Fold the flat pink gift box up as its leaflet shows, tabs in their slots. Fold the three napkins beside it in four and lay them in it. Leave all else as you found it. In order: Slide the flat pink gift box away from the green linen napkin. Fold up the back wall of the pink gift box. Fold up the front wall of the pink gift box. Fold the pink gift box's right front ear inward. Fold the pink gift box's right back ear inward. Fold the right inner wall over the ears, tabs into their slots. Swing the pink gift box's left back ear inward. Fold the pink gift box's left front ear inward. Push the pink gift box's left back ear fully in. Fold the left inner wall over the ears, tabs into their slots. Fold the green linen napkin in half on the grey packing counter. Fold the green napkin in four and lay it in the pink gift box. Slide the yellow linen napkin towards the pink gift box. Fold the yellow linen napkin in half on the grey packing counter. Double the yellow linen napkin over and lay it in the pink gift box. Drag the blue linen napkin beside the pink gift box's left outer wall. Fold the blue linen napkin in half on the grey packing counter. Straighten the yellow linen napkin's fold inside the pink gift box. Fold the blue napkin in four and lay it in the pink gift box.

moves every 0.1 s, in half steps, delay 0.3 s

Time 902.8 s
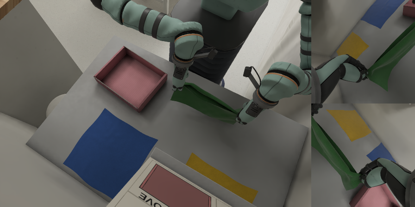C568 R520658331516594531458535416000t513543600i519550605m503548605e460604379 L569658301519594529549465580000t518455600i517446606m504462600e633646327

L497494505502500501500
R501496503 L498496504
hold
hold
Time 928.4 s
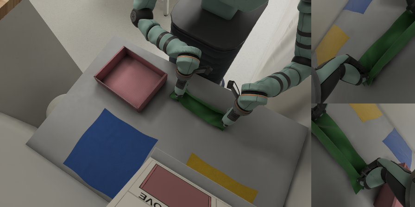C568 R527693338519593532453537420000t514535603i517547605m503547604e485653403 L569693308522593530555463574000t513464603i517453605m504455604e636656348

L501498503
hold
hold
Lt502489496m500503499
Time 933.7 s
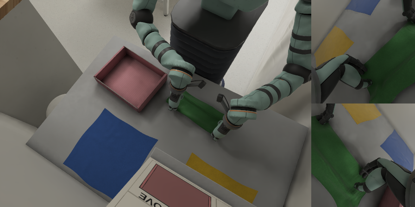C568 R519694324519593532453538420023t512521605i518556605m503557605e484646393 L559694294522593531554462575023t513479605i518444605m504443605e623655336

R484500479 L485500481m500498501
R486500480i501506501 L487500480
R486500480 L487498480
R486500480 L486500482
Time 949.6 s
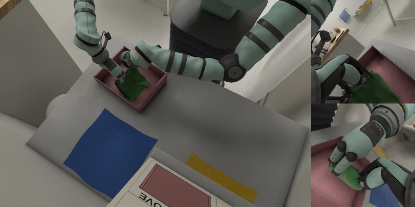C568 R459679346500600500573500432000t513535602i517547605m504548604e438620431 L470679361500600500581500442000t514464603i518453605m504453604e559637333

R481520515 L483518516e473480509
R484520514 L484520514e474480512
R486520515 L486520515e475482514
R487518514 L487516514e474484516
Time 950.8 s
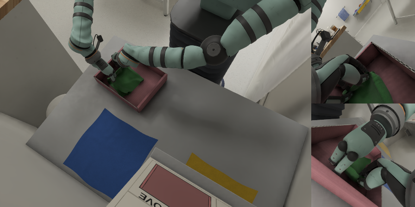C568 R447693356500600500573500432000t513535602i517547605m504548604e440625437 L458693370500600500581500442000t514464603i518453605m504453604e545627343

R503498499500502500500 L504498500
hold
hold
hold
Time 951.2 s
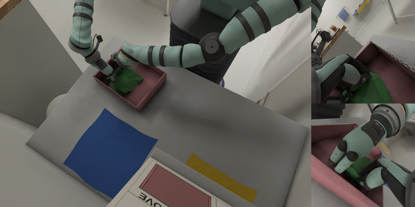C568 R447693356500600500573500431000t513535602i517547605m504548604e440625437 L458693370500600500581500442000t514464603i518453605m504453604e544627343

hold
hold
R505498498
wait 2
R502496501
hold
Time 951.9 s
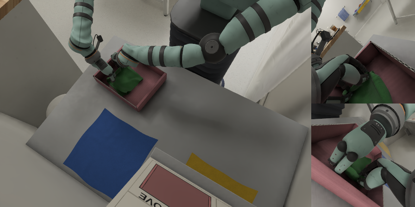C568 R447693355500600500572500431000t513535602i517547605m504548604e440625437 L458693370500600500581500442000t514464603i518453605m504453604e544627343

hold
Rt501508497i500493497m500498499 Lt501492496i499507497m500502499
Rt500500499i500500499m500503500 Lt500500499i499501499m499497500
Rt499491501i500507500m500507501 Lt499510501i500493500m499492501
Rt499487502i500510501m500509501 Lt499513502i500490501m500491501
Rt499488502 Lt500513502m500492501
Lt500507501
Rt500498500 Li500499500m500498500
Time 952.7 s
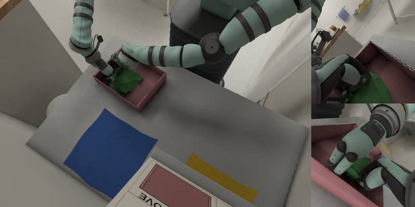C568 R447693356500600500572500431007t513531603i517550604m504552604e440625437 L458693370500600500581500442007t513469603i518450604m503448604e544627343

Lm500500501
Lm500501500
Lm500501500
R503494499 L504494500e494490495
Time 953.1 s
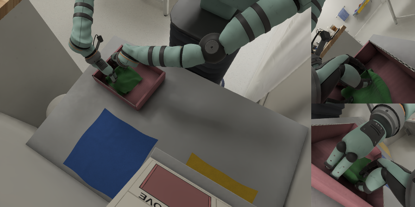C568 R447693356500600500572500431022t513522604i518557605m504557605e440625437 L458693370500600500581500442022t513478604i518444605m503443605e544627343

R504492500 L504492500
R504490500 L504490500
R504488500 L505488498e497490492
R504486500 L505486498e495484488
R504484500 L506482501e497486487
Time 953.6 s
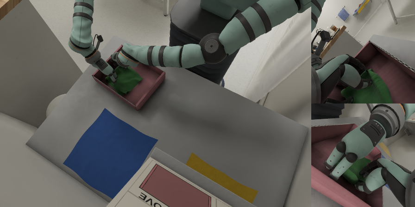C568 R447692355500600500572500431022t513522604i518557605m504557605e440625437 L458692370500600500581500442022t513479604i518444605m504443605e544626342

R505480498 L506478501e498484486
R505474498 L505472498e497480483
R505470498t500499500 L508464497i500499500m500499500e497470474
R504468497 L512452495e498456463
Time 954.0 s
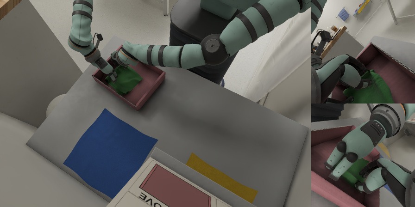C568 R448689355500600500572500431022t513522604i518557605m504557605e439623438 L458689369500600500581500442022t513479604i518444605m504443605e544622338

R501466498t500498500i500501500m500501500 L517448493t500502500i500498500m500498500e502456461
R502466501 L520452490
R503472499i500501500 L518464491
hold
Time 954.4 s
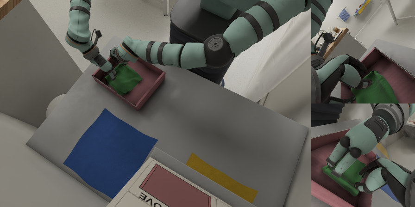C568 R448683355500600500572500431023t513522604i518557605m504557605e438620438 L460680368500600500581500442024t513479604i518443605m503442605e544614330

L504494500
hold
Rt500500501
hold
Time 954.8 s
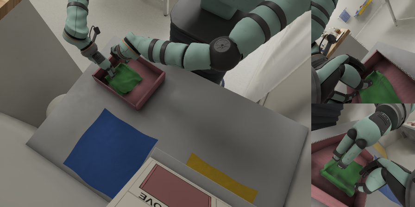C568 R448680354500600500572500431025t512521604i518558605m504558605e437618439 L462676367500600500581500442026t513480604i518442605m503441605e545611326

hold
L506496501
L507496499
hold
hold
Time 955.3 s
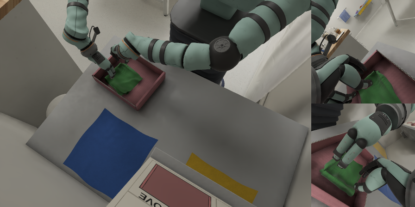C568 R448680354500600500572500431025t512520605i518558605m504558605e437618439 L462676367500600500581500442026t513480604i518442605m503441605e545611326

hold
R502486501t500499500i500501500m500501500 L518492491500496500500t500502500i500497500m500498500
R501478498500502500500t500498500i500502500m500502500 L534488476500492500500t500503500m500497500
R503476495500510500500 L546486465500490500500t500504500i500496500m500496500
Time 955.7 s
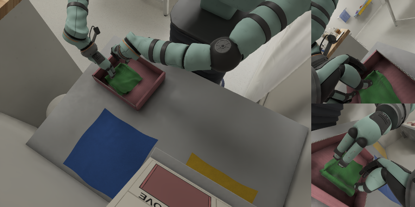C568 R448680354500600500572500431025t512521605i518558605m504558605e437618439 L462676367500600500581500442026t513480604i518442605m503441605e545611326

R506478492500516500500t500498500i500502500m500502500 L555486456500490500500
R509480491500518500500 L561486448500490500500t500505500i500495500m500495500
R510482489500518500500t500498500i500502500m500502500 L567488441500490500500t500502500i500498500m500498500
R511484487500520500500 L570492434501490498500t500506500i500495500m500495500
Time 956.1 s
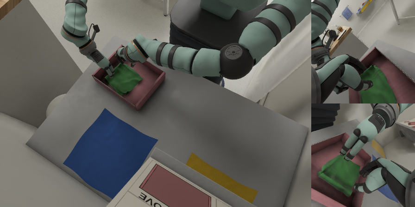C568 R448676353500600500567500426029t512519605i518560605m504560605e436616439 L471674359500600500585500448034t512484604i518438605m503437605e553607315

R513488486500520500500i500502500m500502500 L571494432501490498500t500502500i500498500m500498500
R516490486500520500500t501499500 L568496433501488498500t500506500i500494500m500494500
R518492486499522502500 L565498432499486497500t500502500i500498500m500498500
R518494486500522500500 L563500431498484499500t500507500i500494500m500494500
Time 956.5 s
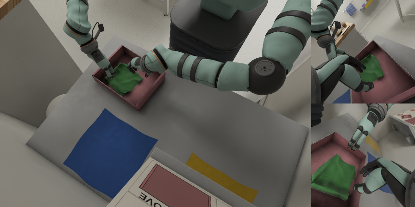C568 R450673350501600500556500417032t512517605i518562605m504562605e435614440 L486672345499600500589500455043t512488604i518433605m503433605e569604303

R520496487500522500500 L561500430500484500500t500502500i500498500m500498500
R520496486500522500500 L561500425500484500500t501507500i500493500m500493500
R520496486500524500500 L558502422500484500500t501502500i500498500m500498500
R522498486500524500500 L557504421501484498500t500507500i500493500m500493500e559482489
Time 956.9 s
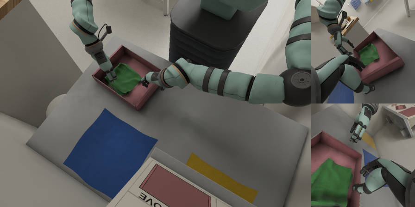C568 R453672347500600500541500409033t513517605i518563605m503563605e435614439 L500672329500600500594500466053t512493604i518428605m503428605e585602297

R525496486500522500500 L555504420501484498500t500502500i500498500m500498500e555480492
R523496485499522502500 L553504419498484499500t500507500i500494500m500493500
R526498484499522502500 L550506420498484499500t500503500i500498500m500498500
R526498484500522500500 L548506421500484500500t500507500i500494500m500494500
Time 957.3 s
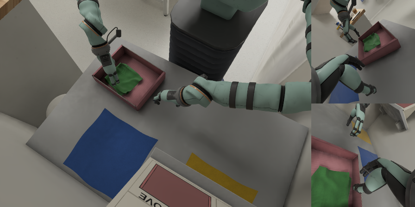C568 R458672344500600500524500403033t513517605i518563605m503563605e436616436 L512674312500600500597500478063t513498604i518422605m503422605e600599294

R526496484500522500500 L545506422500484500500t500503500i500497500m500497500
R526496484500522500500 L542506423500484500500t500505500i500494500m500494500
R525498486500522500500 L542508427500486500500i500497500m500497500
R525498486500520500500 L538510432498488499500t500503499i500497499m500496499
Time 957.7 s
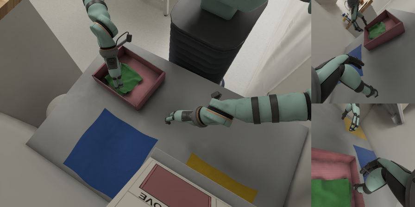C568 R463672340500600500507500400033t513517605i518563605m503563605e438620432 L523675293500600500599500490075t513505605i518417605m503417605e610598294

R528496485500518500500 L534512434498490499500m500497500
R527496486500518500500 L531516437498490499500t500502500i500499500
R525498486500518500500 L528520438500490500500
R524498487500516500500 L524522443499492502500t500501500
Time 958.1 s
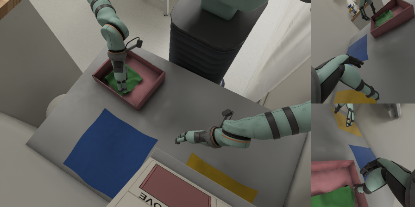C568 R469672336500600500491500400033t513517605i518563605m503563605e441625427 L531678277500600500600500499080t512508604i518415606m503413605e616600295

R521498488500516500500 L523524444497492501500t500501500i500498499m500499500
R521498488500514500500 L520524450498492499500
R521496488499514502500 L518522453498494499500
R519496489497512501500 L517520457498494499500
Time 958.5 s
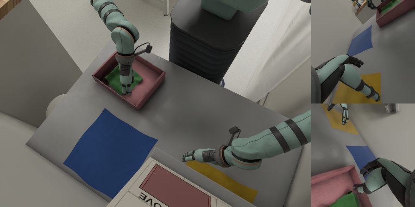C568 R474672333500600500478501402033t513517605i518563605m503563605e444629422 L537684264500600500600500506080t512510604i518412605m503411605e616607296

R516496490498510499500 L513516464500494500500
R511496496500506500500 L507508481
L502500496
hold
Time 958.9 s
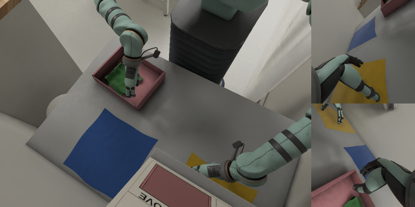C568 R478672330500600500469500405033t513517605i518563605m503563605e448632417 L541689254500600501599500510080t512510603i518411604m503411605e612613298

hold
L501496503
hold
R498500504
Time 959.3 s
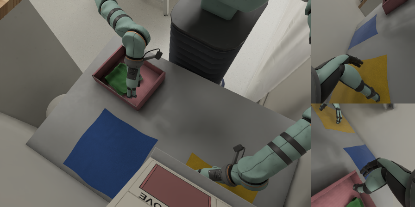C568 R478672329500600500469500405033t513517605i518563605m503563605e448632416 L541690253500600500599500511080t512510603i518411604m503411605e612614298

hold
hold
hold
hold
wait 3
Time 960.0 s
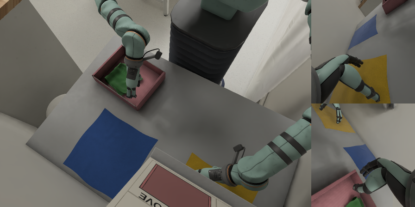C568 R478672330500600500469500405033t513517605i518563605m503563605e448632417 L541690253500600500599500511080t512510603i518411604m503411605e612614298

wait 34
L501508503
L501520503
L499522502
L501520503
L500516504
L500508504
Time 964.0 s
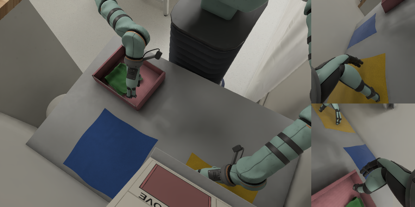C568 R478672330500600500469500405033t513517605i518563605m503563605e448632417 L541694253500600501599500511080t512510603i518411604m503411605e610617299

L499502511e498494499
L498500521498500499500e506490496
L498500528m501501500
L498500530
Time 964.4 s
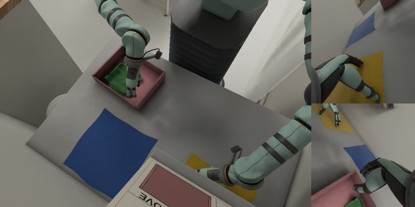C568 R478672330500600500469500405033t513517605i518563605m503563605e448632417 L541696254500600500599500511080t512510603i518411604m503410605e610618299

L499500533
L498498537m501502501
L497498538
L498500541m501502501
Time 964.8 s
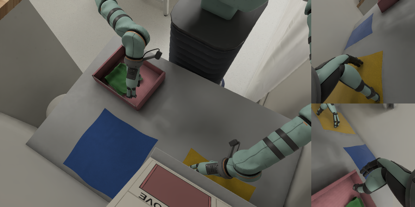C568 R478672330500600500469500405033t513517605i518563605m503563605e448632417 L540696259500600499599500511080t512510603i518411604m503409605e613616299

L497500543
L497500543
L498500546
L497500547m501502501e494474490
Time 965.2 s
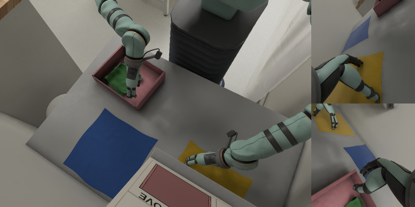C568 R478672330500600500469500405033t513517605i518563605m503563605e448632417 L539696268499600499599501511080t512510603i518411604m503409605e616612298

L497500547e486470488
R499496502 L496500549m501503501e482474491
L497500552e491484496
L497500552e504504502
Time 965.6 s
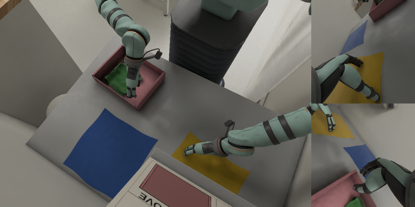C568 R478672330500600500469500405033t513517605i518563605m503563605e448632417 L538696277499600499599501511080t512510603i518411604m503409605e615606296

L497500552
L498502555
L497502552
L496502549
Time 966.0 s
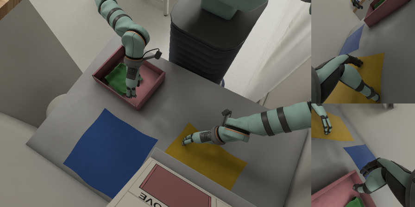C568 R478672330500600500469500405033t513517605i518563605m503563605e448632417 L537696287499600499599501511080t512510603i518411604m504411605e617607297

L496502549
L497500547
L498500546
L496500545
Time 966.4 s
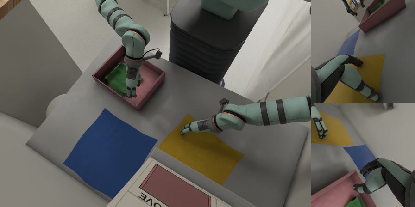C568 R478672330500600500469500405033t513517605i518563605m503563605e448632417 L536696297499600499599501511080t512510603i518411604m504411605e621613299

L497500543
L498502541
L498502539m501501500
L499502538
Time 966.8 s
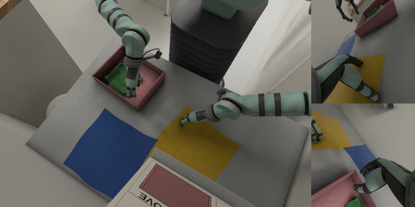C568 R478672330500600500469500405033t513517605i518563605m503563605e448632417 L535696306500600499599501511080t512510603i518411604m504411605e623618302

L498502535
L498500530m500501501
L498500528
L498500526
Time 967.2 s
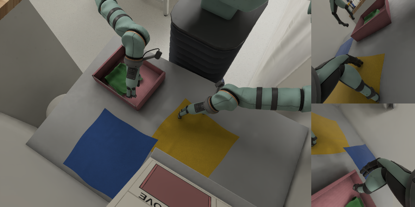C568 R478672330500600500469500405033t513517605i518563605m503563605e448632417 L534696314499600499599501511080t512510603i518411604m504410605e624622304

L501500516
hold
L501500503
hold
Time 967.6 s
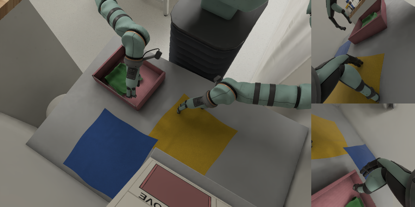C568 R478672330500600500469500405033t513517605i518563605m503563605e448632417 L534696318499600499599501511080t512510603i518411604m503410605e624624305

hold
Lm501502500
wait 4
L501500503m500502501e507518512
Le518544531
Le523558545
Le522564555
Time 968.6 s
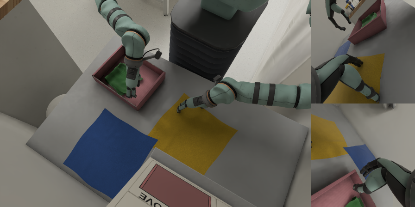C568 R478672330500600500469500405033t513517605i518563605m503563605e448632417 L534696318500600500599500511080t512510603i518411604m504410605e624626306

Le517566562
Le510568570
Le503568575
Le498550559
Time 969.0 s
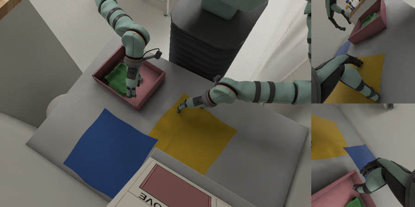C568 R478672330500600500469500405033t513517605i518563605m503563605e448632417 L534696318500600500599500511080t512510603i518411604m503411605e629639317

hold
hold
L502502501
Lm500501500
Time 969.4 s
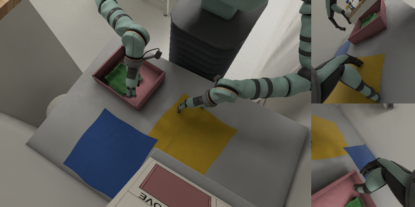C568 R478672330500600500469500405033t513517605i518563605m503563605e448632417 L534696319499600500599501511080t512510603i518411604m503410605e629649329

R502498501 L502500501t500498501i500501501m500503500
R508498497 L502488501
R514498494 L504478502i500504501
R518498491 L504472500t500497501i499505501
R519498489 L504472500500498500500t500493502i499507502m500502500
R521498488 L507478495500490500500t500496500i500502500m500504500
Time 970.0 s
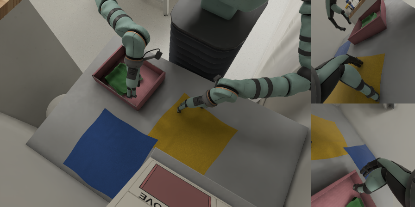C568 R479672329500600500469500405033t513517605i518563605m503563605e449633415 L534695318500600500599500511080t512509604i518412605m504413605e630648328

R523500489 L510482489500484500500t500496501i500503500m500502500
R524500487500502500500 L513482482500482500500t500501499i500499499m500502500
R524500487500504500500 L519482476500482500500t500498499i500503499m500505500
R525502486500506500500 L525486468500480500500i500504500
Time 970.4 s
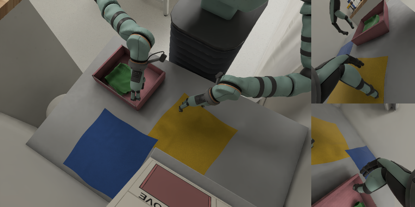C568 R483673326500600500469500405033t513517605i518563605m503563605e451634411 L535690317500600500599500516073t513503605i518418606m504416605e631647328

R528504485500510500500e523508471 L528488460500478500500t500496500i500505500m500505500
R530504484500514500500e526508470 L527488458500478500500t500495500i500504500m500505500
R530508484500514500500 L527490455498478499500t500494500i500504500m500505500
R528510485498514499500 L527492455498478499500i500505500m500505500
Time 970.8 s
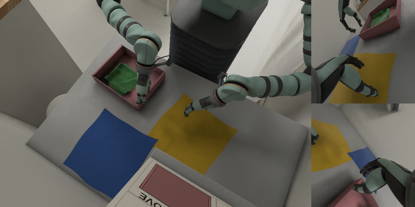C568 R489674323500600500465500406033t513517605i518563605m503563605e456636406 L540687311500600500595500531067t513501604i518422605m504420605e635646328

R528510485498514499500 L524494456500478500500t500495500i500505500m500505500
R529512485499514502500 L518496455500480500500t500495500i500504500m500505500
R529514487499512502500 L513498455498480499500t500495500m500501500
R527516486500512500500 L511498454498480499500t500499500i500502500m500502500
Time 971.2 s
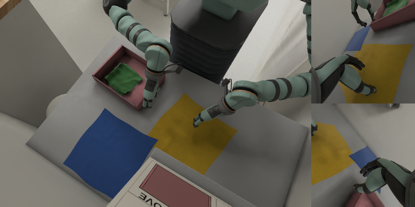C568 R495676319501600500455500411034t513517605i518563605m503563605e463639400 L546685300500600500589500546056t513495604i517427605m504426605e638644328

R526516488500514500500 L508498453500480500500t500499500i500501500m500502500
R523516489500514500500 L508500453500482500500t500495500i500503500
R521516488498512499500 L509500455498482499500t500498500m500502500
R519514489 L506498461498482499500t500495500i500504500m500505500
